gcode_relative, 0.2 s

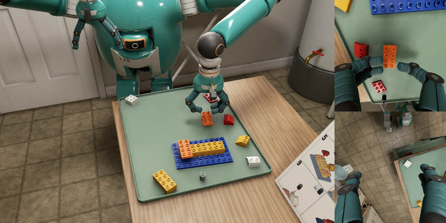R 363 -80 210, 0 0 -100, 0 100 0, 126, tips 0 -75 146, 12 74 147, -12 74 147. L 501 269 37, 0 0 -100, 6 -100 0, 27, tips 0 23 129, 12 -21 130, -12 -21 130. Base. Camera 1236 183 658, -76 -4 -64, -3 100 -3

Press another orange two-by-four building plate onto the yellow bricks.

T2 G91 G1 X-4.9 Y0.7 Z-8.3 A0.0 B0.0 C0.0 S27.8
